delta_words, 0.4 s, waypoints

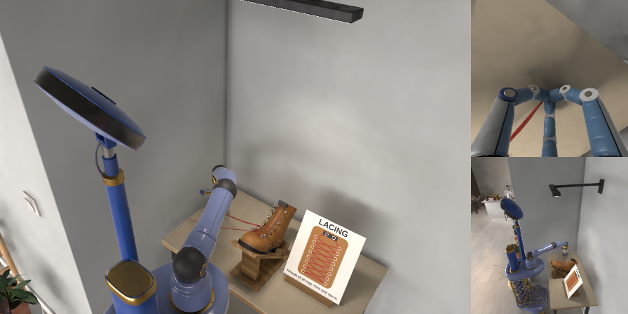R -50 1356 1446, 0 100 0, 62 0 79, 0, tips 0 -7 134, 5 4 134, -6 4 134. Base. Camera 2174, 1 57 82, 100 -2 0

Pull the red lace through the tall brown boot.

R up 21 open 23t500488499i511505499m489506498
